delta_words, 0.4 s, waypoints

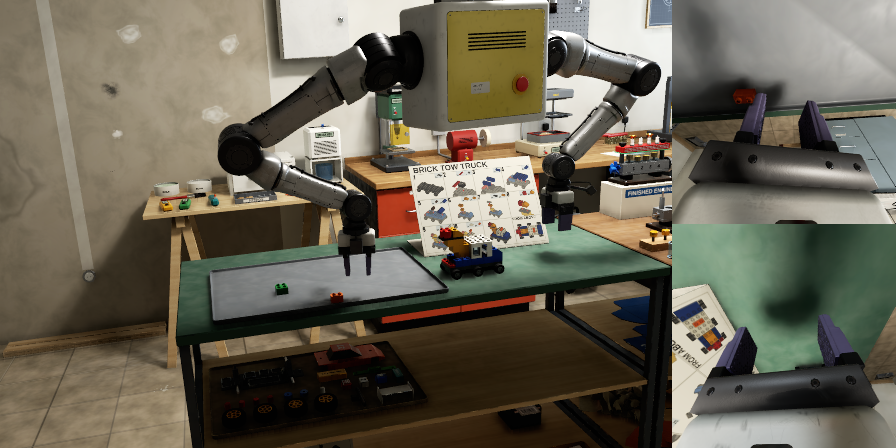R 634 514 1786, 0 100 0, 22 0 -97, 76. L 28 536 1528, 0 100 0, 100 0 -6, 43. Camera 1436, -1 26 97, 100 6 0

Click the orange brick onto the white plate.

R right 0 tipaway 0 L left 60 down 29 near 28 ccw 12
